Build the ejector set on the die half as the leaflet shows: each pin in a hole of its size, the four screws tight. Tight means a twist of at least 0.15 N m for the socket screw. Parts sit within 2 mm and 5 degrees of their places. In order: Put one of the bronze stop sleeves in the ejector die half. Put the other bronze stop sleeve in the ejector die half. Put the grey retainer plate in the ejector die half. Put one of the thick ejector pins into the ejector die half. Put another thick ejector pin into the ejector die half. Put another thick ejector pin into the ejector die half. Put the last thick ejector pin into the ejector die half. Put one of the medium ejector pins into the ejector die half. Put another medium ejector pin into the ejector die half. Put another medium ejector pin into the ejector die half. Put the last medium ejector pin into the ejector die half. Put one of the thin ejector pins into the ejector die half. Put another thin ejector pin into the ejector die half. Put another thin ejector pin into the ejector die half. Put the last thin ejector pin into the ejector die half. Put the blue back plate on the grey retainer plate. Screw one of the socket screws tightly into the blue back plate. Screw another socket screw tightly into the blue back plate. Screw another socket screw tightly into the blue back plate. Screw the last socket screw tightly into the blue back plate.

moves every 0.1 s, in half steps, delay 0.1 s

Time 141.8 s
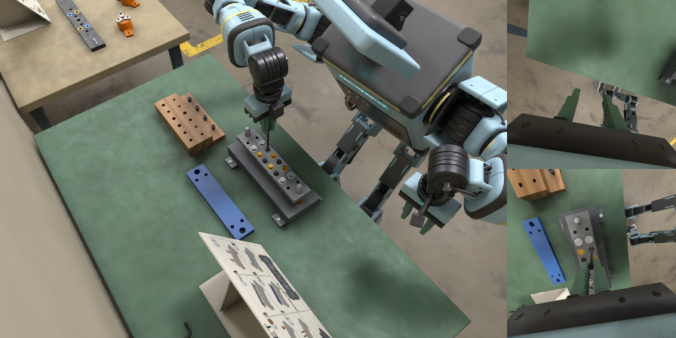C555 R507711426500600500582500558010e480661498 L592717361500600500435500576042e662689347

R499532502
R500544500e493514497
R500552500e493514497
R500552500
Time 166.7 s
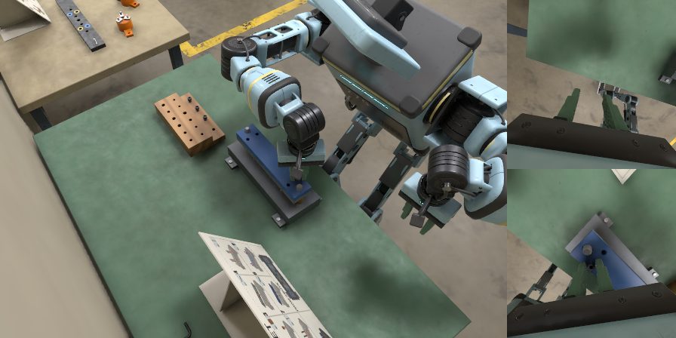C555 R527727399500600500400500495017e489685465 L592717361500600500435500576042e662689347

R500500500500584500500
R500502500500612500500e503480504
R500502500500618500500
R500502500500618500500
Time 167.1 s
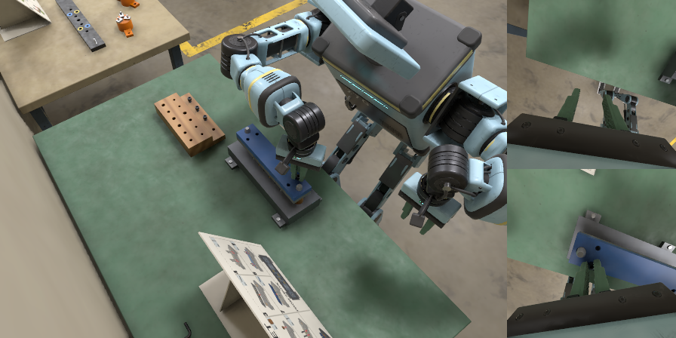C555 R527727399500600500411500546011e489683466 L592717361500600500435500576042e662689347

R500502500500618500500
R500502500502618501500
R502502501502618501500
R503502499500618500500e505478504
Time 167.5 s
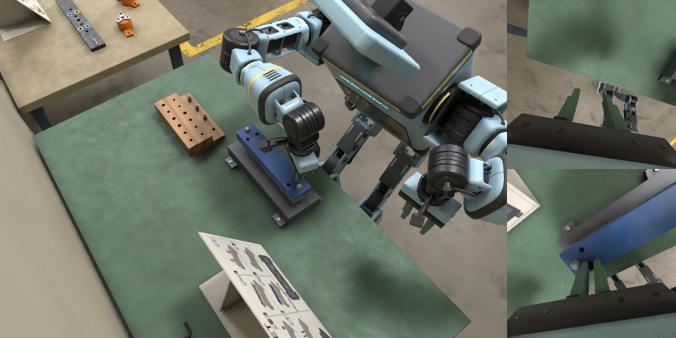C555 R527727399500600500481500598011e489679466 L592717361500600500435500576042e662689347

R503502499500618500500
R503502499500620500500
R501502498500618500500e509474504
R501502498502618501500
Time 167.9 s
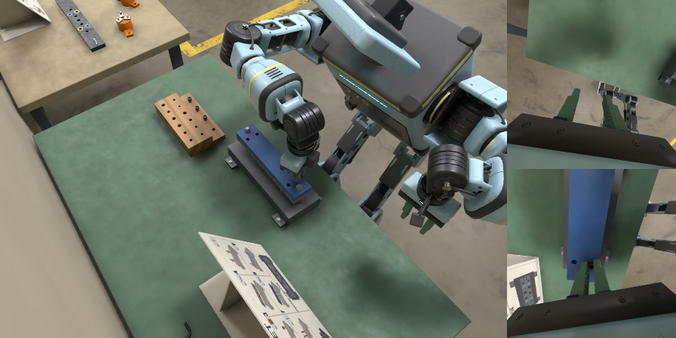C555 R527727400500600500565500576011e490675467 L592717361500600500435500576042e662689347

R501502498501618503500
R501502498499618502500
R501502498500618500500
R501502498500618500500e517468501
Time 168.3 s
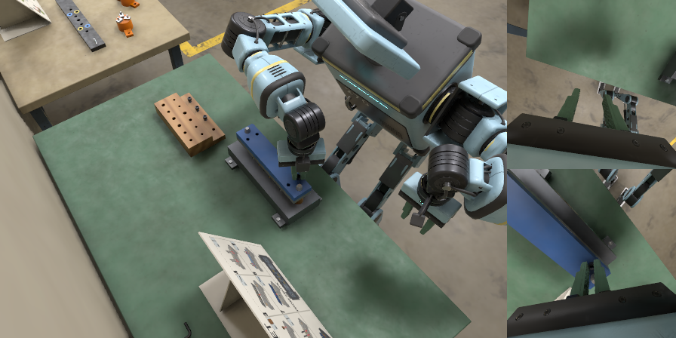C555 R527727400500600500600500496011e492669468 L592717361500600500435500576042e662689347

R501502498499618502500
R501502498501620503500
R499502497502620501500
R500502500500618500500
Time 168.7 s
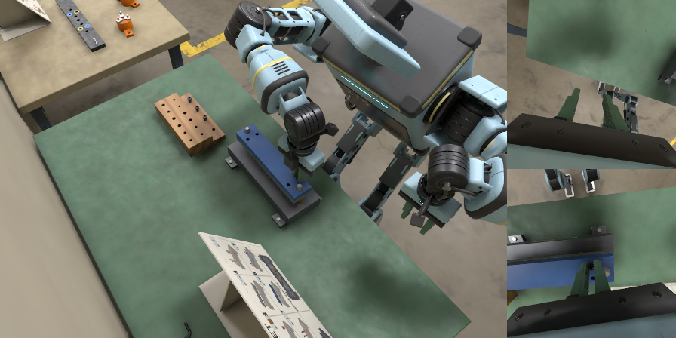C555 R527727400500600500559500419011e496663469 L592717361500600500435500576042e662689347

R500502500499618502500
R500502500502616501500e528466502
R500502500502616501500
R500502500502584501500
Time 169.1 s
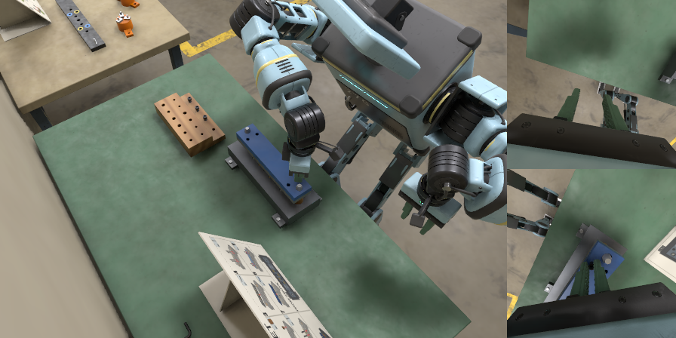C555 R527728399500600500474500403011e501656470 L592717361500600500435500576042e662689347

R499502502500534500500
hold
hold
R499502502502450501510e476530495
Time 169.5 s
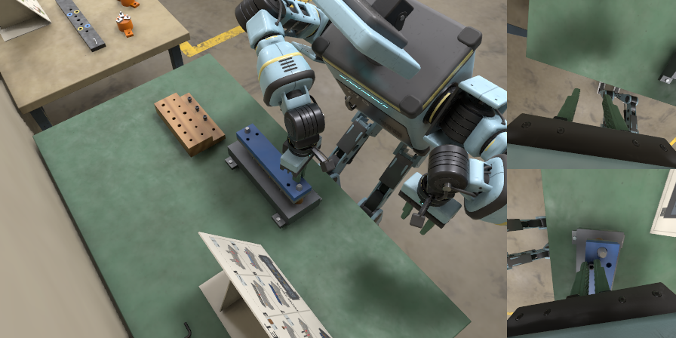C555 R527728399500600500440500420011e503653470 L592717361500600500435500576042e662689347

R499502502502398501507
R500502500501382498500
R500500500499380497500
R500500500498380499500
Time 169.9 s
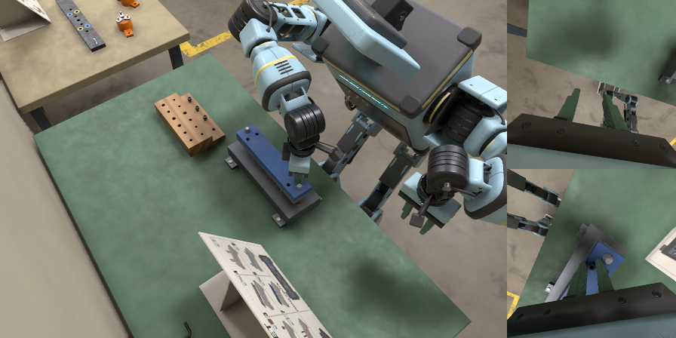C555 R527728399500600501495501400018e498660469 L592717361500600500435500576042e662689347

R500500500500382500500
R498500499500384500500
R498500499500382500500
R500500500500380500500e490522498
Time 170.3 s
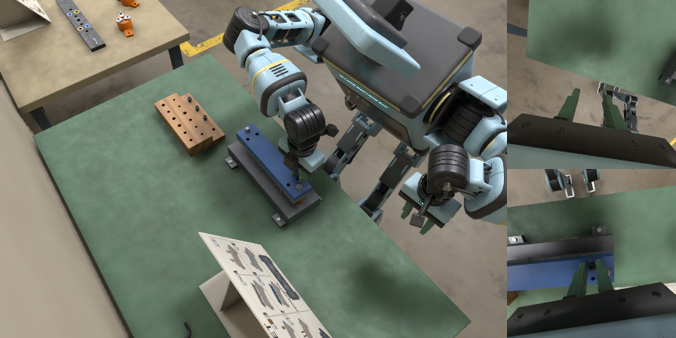C555 R527728399500600501575500434018e493668468 L592717361500600500435500576042e662689347

R500500500500382500500
R500500500498380499500
R500500500501384498500
R500500500500388500500e500506496
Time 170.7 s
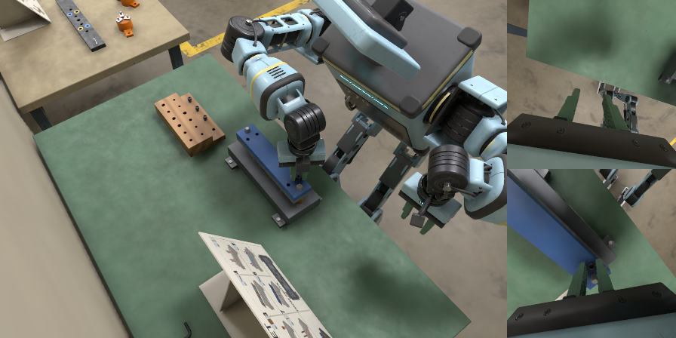C555 R527728399500600500598500518018e491673468 L592717361500600500435500576042e662689347

R501500498500394500500
R500500500500392500500
R500502500501386498500
R500500500501384498500e494518499
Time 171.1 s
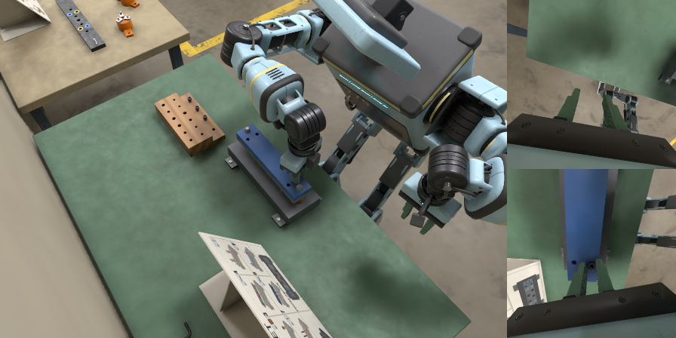C555 R527728399499600500552500585018e490676467 L592717361500600500435500576042e662689347

R500500500500382500500
R500500500498382499500
R500500500501380498500
R498500499500382500500e499510497
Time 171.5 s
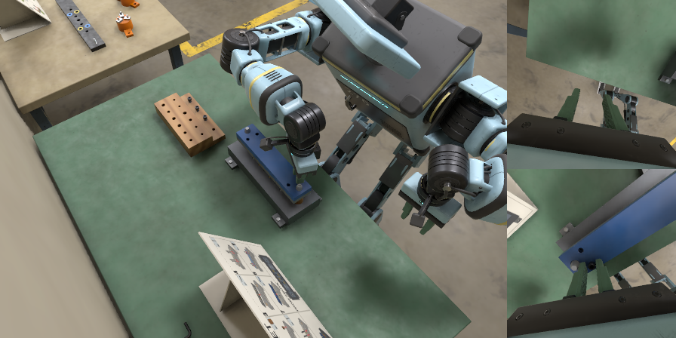C555 R527728399500600500467500594018e489681466 L592717361500600500435500576042e662689347

R500500500500382500500
R500500500500382500500
R500502500500384500500
R500500500500416500500
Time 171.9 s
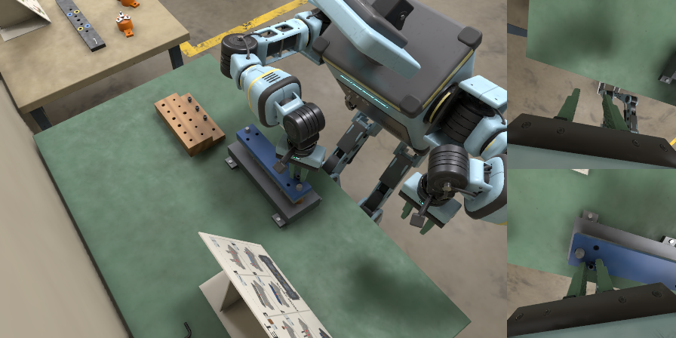C555 R527728399500600500406500533018e489684465 L592717361500600500435500576042e662689347

R500500500500464500500
hold
hold
R500500500500550500483
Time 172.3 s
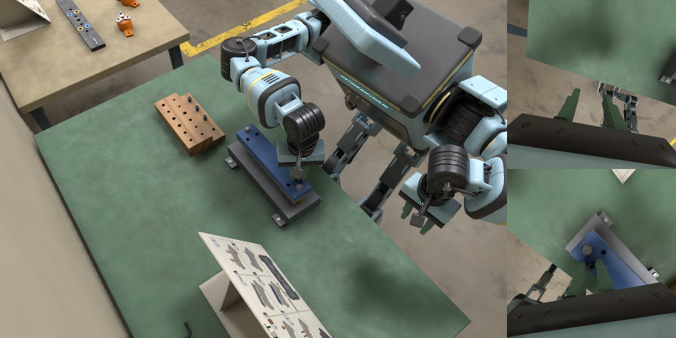C555 R527728399500600500400500495018e488686465 L592717361500600500435500576042e662689347

R500500500500600500500e504482502
R500500500500618500500
R500500500500620500500
R500500500500620500500
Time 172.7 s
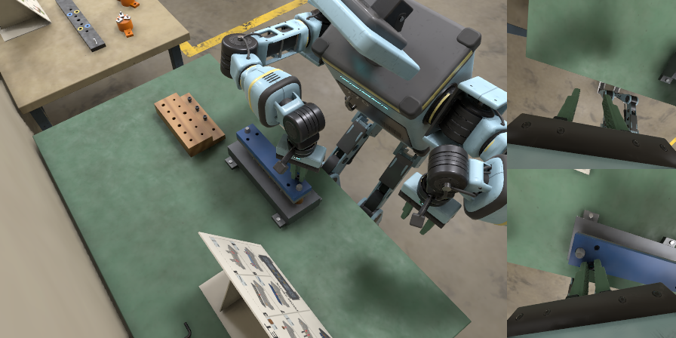C555 R527728399500600500415500552012e489683466 L592718361501600500435500576042e662690347

R500500500500618500500
R500500500502618501500e505476504
R500500500502618501500
R500500500502620501500
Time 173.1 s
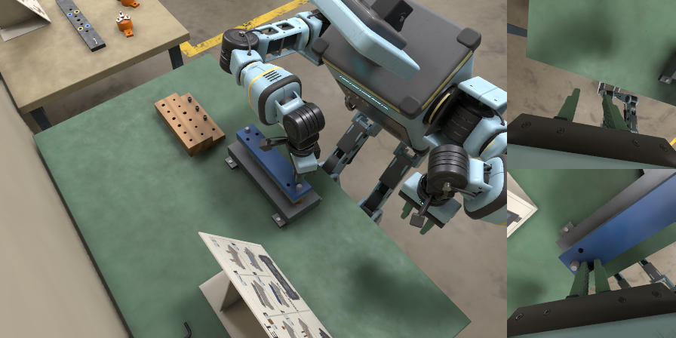C555 R527728399500600500488500599011e489679467 L592717361500600500435500576042e662689347

R500500500499620502500
R501500498499618502500
R501500498500616500500e510474502
R501500498500618500500
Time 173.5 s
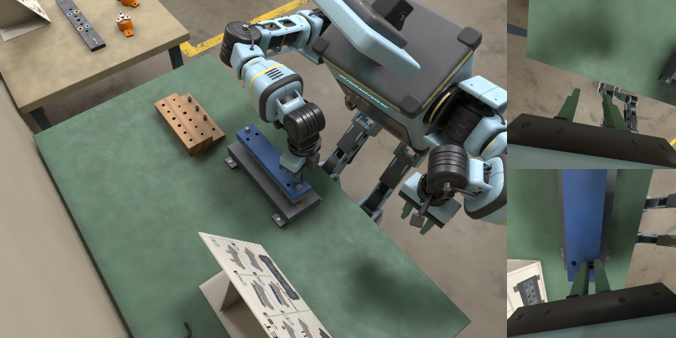C555 R527728400500600500570500571011e490675467 L592717361500600500435500576042e662689347

R500500500500618500500
R500500500500618500500
R500500500502618501500
R500500500502618501500e517468501
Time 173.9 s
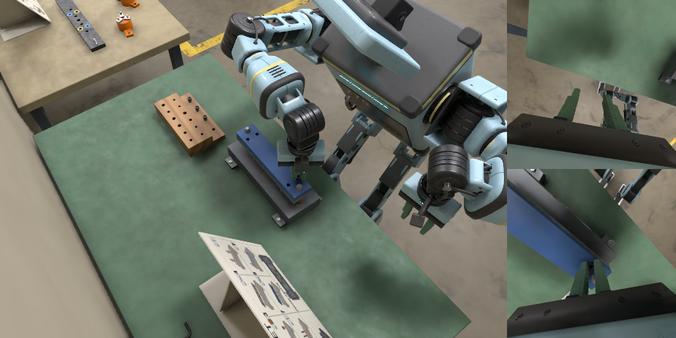C555 R527728400500600500599500489011e492670468 L592717361500600500435500576042e662689347

R500500500502618501500
R500500500501618503500
R500500500501620503500
R500500500502618501500
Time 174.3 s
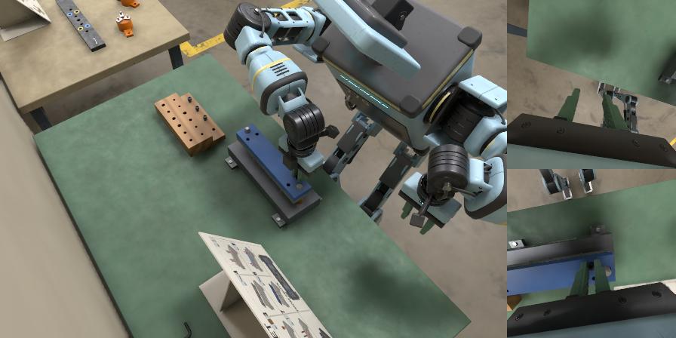C555 R527728399500600500554500416011e495664469 L592717361500600500435500576042e662689347

R500500500500618500500e525466503
R500500500502618501500
R500500500501610503500
R500500500499570502500
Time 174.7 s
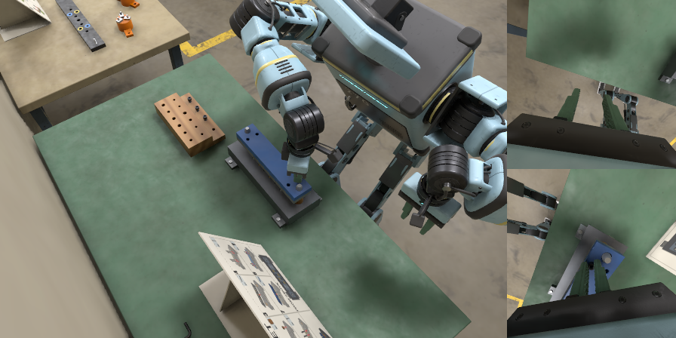C555 R527728399500600500468500405011e500657470 L592717361500600500435500576042e662689347

R500500500500524500500
hold
hold
R500500500500450500510
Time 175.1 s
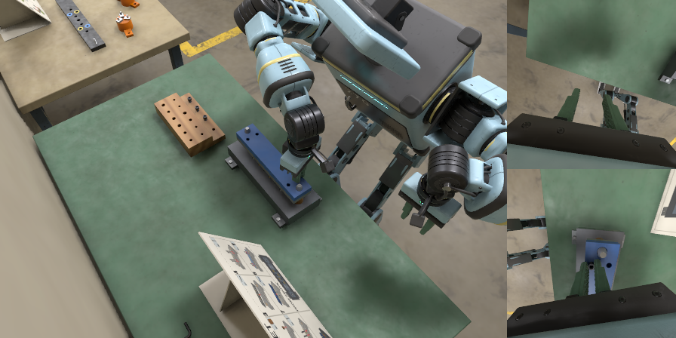C555 R527728399500600500440500420011e503654470 L592717361500600500435500576042e662689347

R500500500500400500506
R500500500501382498500
R500500500500382500500
R500500500500380500500e481528498
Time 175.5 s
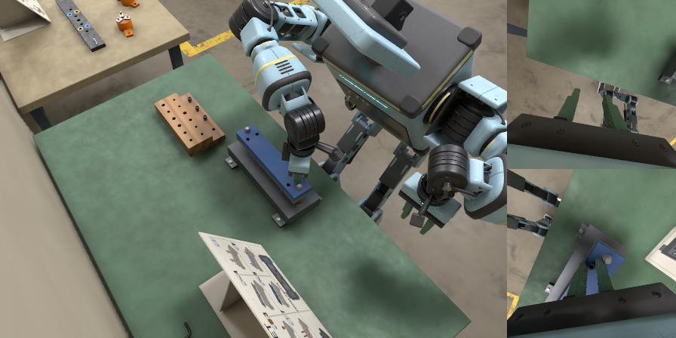C555 R527728399500600501495501400017e498659469 L592717361500600500435500576042e662689347

R500502500500380500500
R500500500500382500500
R500500500501382498500
R500500500501382498500e488524497
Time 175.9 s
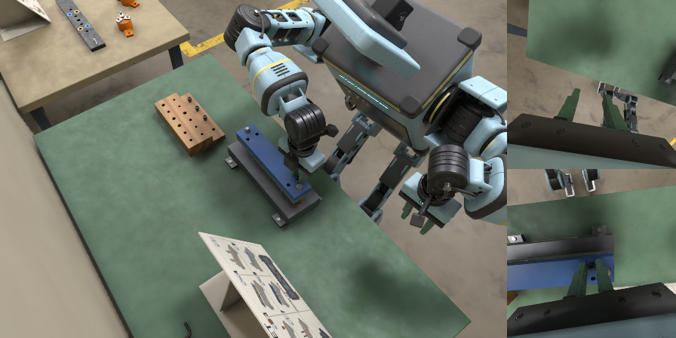C555 R527728399499600500575501434017e494666469 L592717361500600500435500576042e662689347

R498502499498382499500
R500500500498380499500
R500500500500382500500
R500500500500382500500e494520495
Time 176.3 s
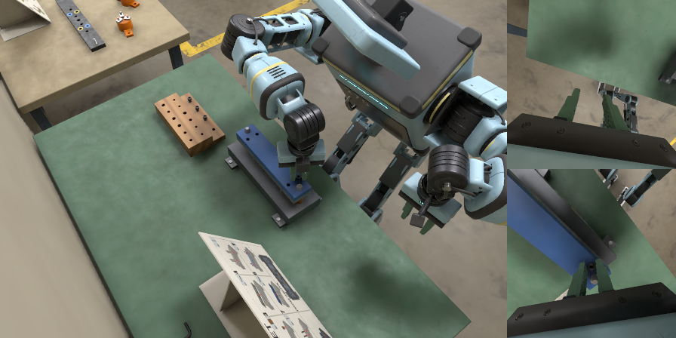C555 R527728399500600500598500518017e491672468 L592717361500600500435500576042e662689347

R501500498500380500500
R500500500500382500500
R500502500501382498500
R500500500501380498500e495520497
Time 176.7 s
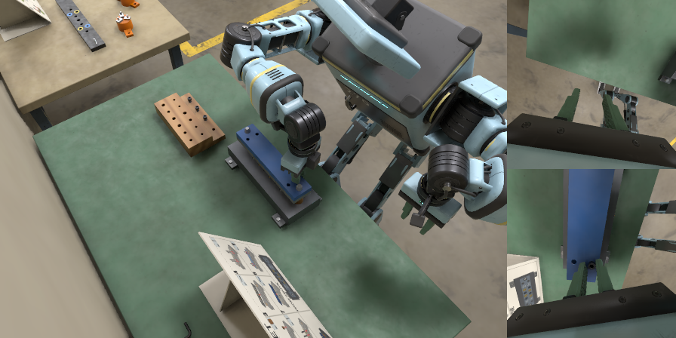C555 R527728399499600500548500588017e490677467 L592717361500600500435500576042e662689347

R500500500500382500500
R500500500500382500500
R500502500500382500500e496516498
R501500498500382500500
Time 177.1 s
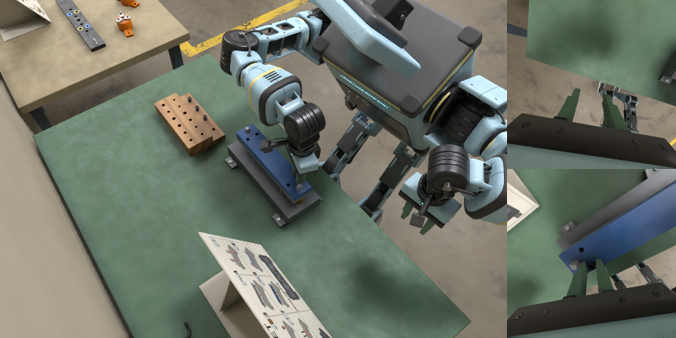C555 R527728399500600500460500592017e489682466 L592717361500600500435500576042e662689347

R498500499500382500500
R500500500501382498500
R500500500500390500500
R500500500500430500500e500502500
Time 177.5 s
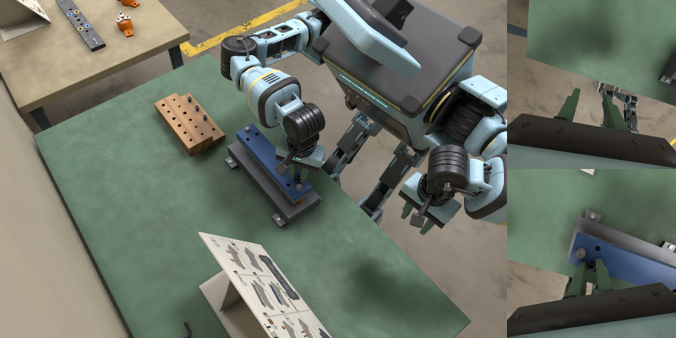C555 R527728399500600500404500527017e488685465 L592717361500600500435500576042e662689347

R500500500500474500500
hold
hold
R500500500500552500483
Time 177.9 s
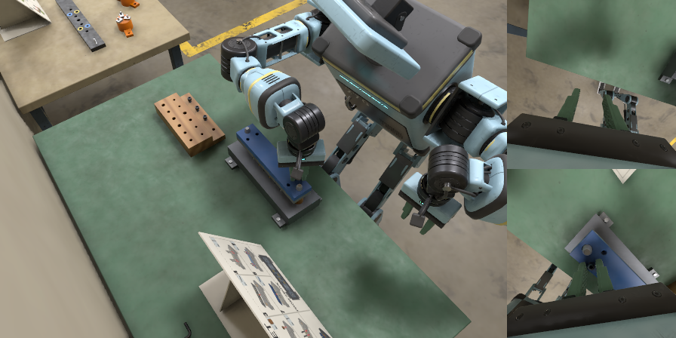C555 R527728399500600500400500495017e489685465 L592717361500600500435500576042e662689347

R500502500500600500500
R500502500500618500500
R500502500500618500500e503480504
R500502500500618500500
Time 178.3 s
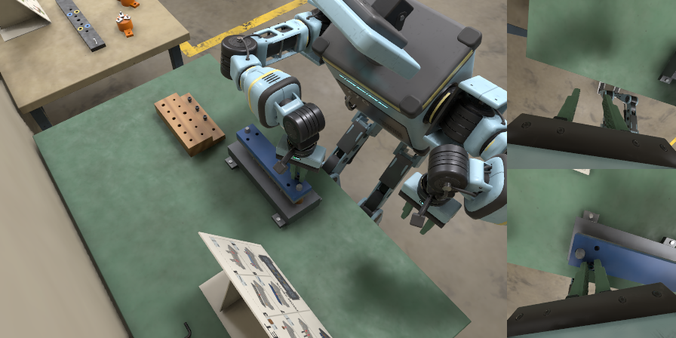C555 R527728399500600500415500552012e489684465 L592717361500600500435500576042e662689347

R500502500502618501500
R500502500502620501500
R500502500500620500500
R503502499500620500500e505478504
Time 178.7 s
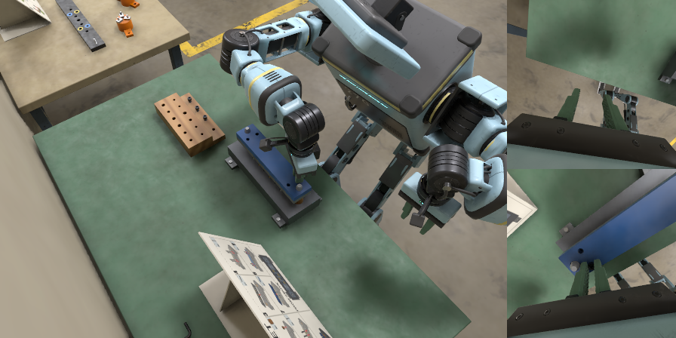C555 R527728399500600500488500599012e489680466 L592717361500600500435500576042e662689347

R503502499500616500500
R501502498499618502500
R501502498502620501500
R501502498500618500500e509474504
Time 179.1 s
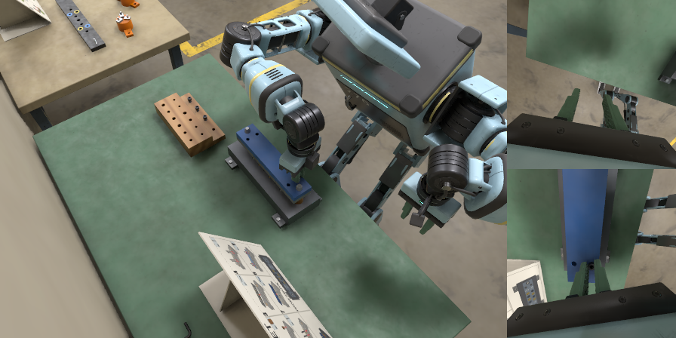C555 R527728400500600500570500571012e490675467 L592717361500600500435500576042e662689347

R501502498499618502500
R501502498499618502500
R501502498499618502500
R501502498500618500500
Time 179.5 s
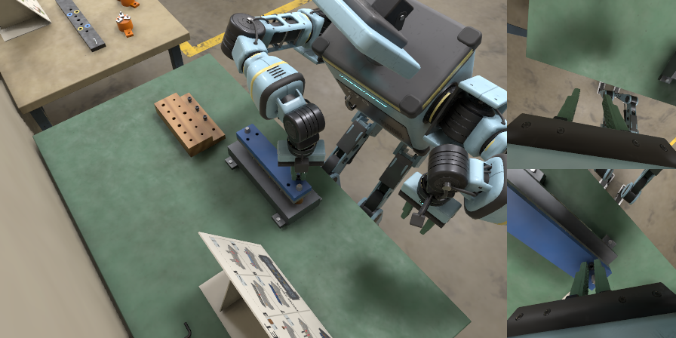C555 R527728400500600500599500489012e492670468 L592717361500600500435500576042e662689347

R501502498502618501500e516470503
R501502498502618501500
R500502500501620503500
R500502500501620503500
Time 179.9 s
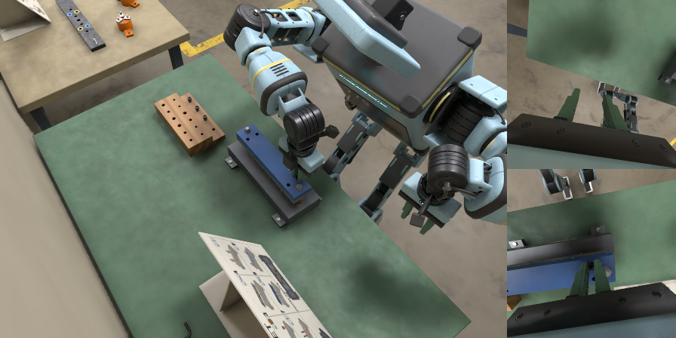C555 R527728400500600500554500416012e495664469 L592717361500600500435500576042e662689347

R500502500502618501500
R500502500500618500500e528466502
R500502500502610501500
R500502500502568501500
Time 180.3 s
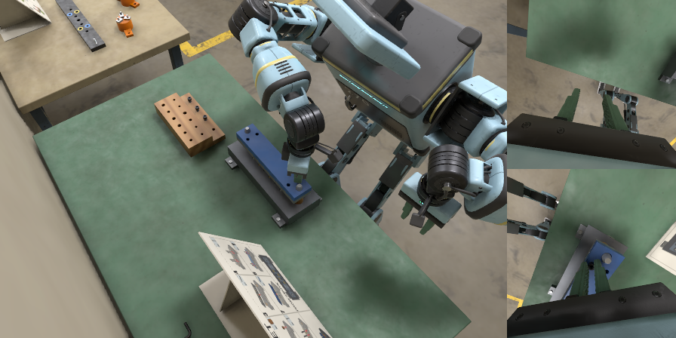C555 R527728399500600500467500405012e500657470 L592717361500600500435500576042e662689347

R499500502500524500500
R499500502500504500500
hold
hold
